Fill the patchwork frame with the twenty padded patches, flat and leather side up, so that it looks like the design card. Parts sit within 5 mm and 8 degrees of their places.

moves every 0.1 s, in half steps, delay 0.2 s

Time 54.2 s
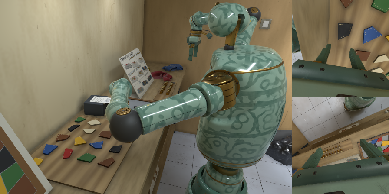C524 R575574566500600500457500410110e647509560 L479635440500600500406500533054e492577372

L487514461
L493510478500502500500
hold
hold
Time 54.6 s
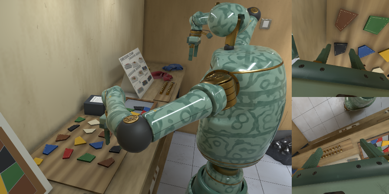C524 R575574566500600500457500410110e647509560 L475638428500600499406501534054e498577362

hold
hold
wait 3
L502512501
L502524501
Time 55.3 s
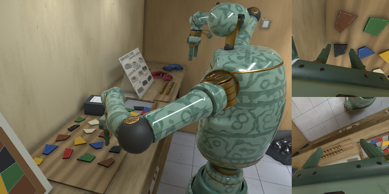C524 R575574566500600500457500410110e647509560 L474638428500600499406501535054e498577361

L502528501
L500524500
L501514498
L501506498500500500495
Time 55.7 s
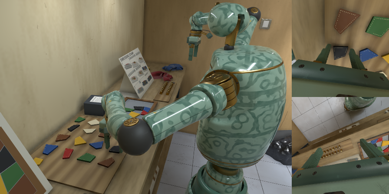C524 R575574566500600500457500410110e647509560 L474643428501600499406501535054e498578361

hold
L502500501500500500495
hold
L500498500500500500495
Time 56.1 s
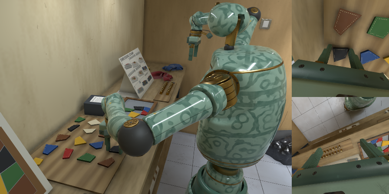C524 R575574566500600500457500410110e647509560 L474644428501600499406501535044e498579361

L500498500
L500496500
L500488500
L500474500499500502495
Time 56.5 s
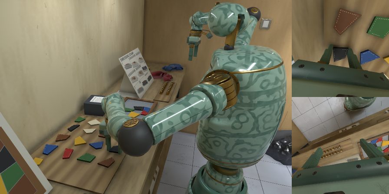C524 R575574566500600500457500410110e647509560 L474644428501600499406501534042e498579361

L500456500
L501442498500500500500
L501446498
L501460498
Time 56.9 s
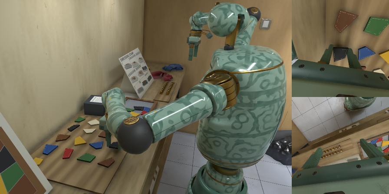C524 R575574566500600500457500410110e647509560 L474637428500600499406500535042e498577361

L500476500
L500488500
hold
hold
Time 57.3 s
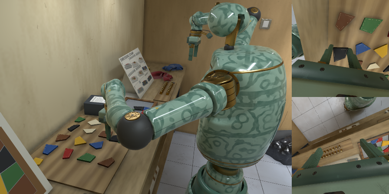C524 R575574566500600500457500410110e647509560 L474630428500600499406500535042e498574360

B500500499
B501500491
B503500477
L502498501 B505500462
B506500448
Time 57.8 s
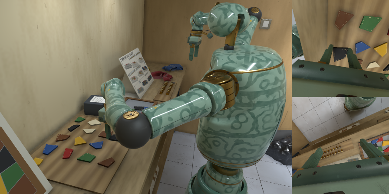C524 R577574566500600500455501411110e647509560 L474630430500600499407500536042e497573362

B507501437
B508501430
B509500427
B509500428
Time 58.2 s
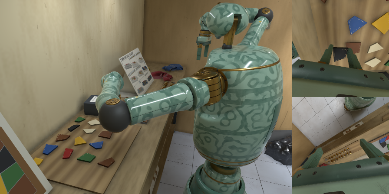C524 R593574571500600500442500419110e660509554 L470630452500600499414501550042e483573379

B508501434
B507501445
B505500458
B503500474
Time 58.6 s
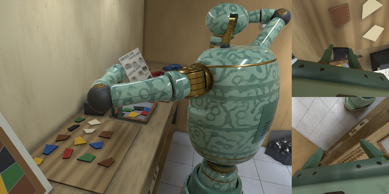C524 R613574572500600500427500432110e676509542 L470630481500600499425501566042e468573407

B501500490
hold
hold
hold
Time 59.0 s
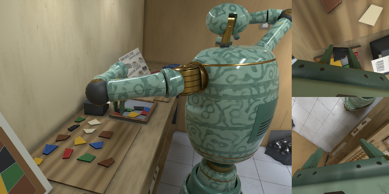C524 R620574572500600500423500437110e683509536 L471630490500600499430501571042e463573419

hold
hold
hold
L507502517500486500500
L513506539500468500500
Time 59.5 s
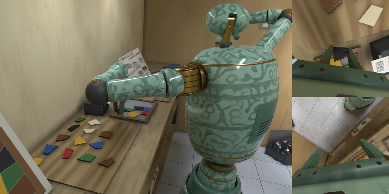C524 R620574572500600500423500437110e682509536 L471630489500600499430501571042e463573419

L522510564500446500500
L530512584502430501500
L536512599502418501500
L538514607502410501500
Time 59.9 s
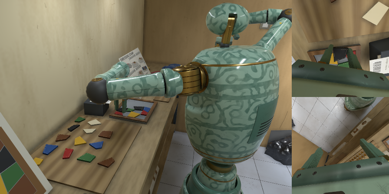C524 R620574572501600500423501437110e682509536 L473631497500600499416501554042e462574426

L541512610500408500500
L541508610502408501500
L540504608502408501500
L540502608502408501500
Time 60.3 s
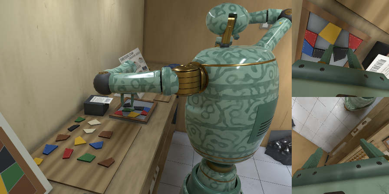C524 R620574572501600500423501437110e682509536 L480634518500600498400500494042e464575450

L536504601503414499500
L532510592504422502500
L525516572504438502500
L519518553504456502500
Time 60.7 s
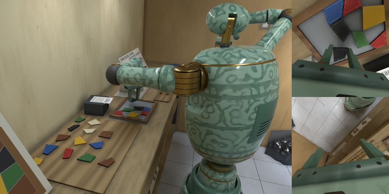C524 R620574572501600500423501437110e682509536 L488635541500600498424499435042e473572472

L512516532503472499500
L507512517503484499500
hold
hold
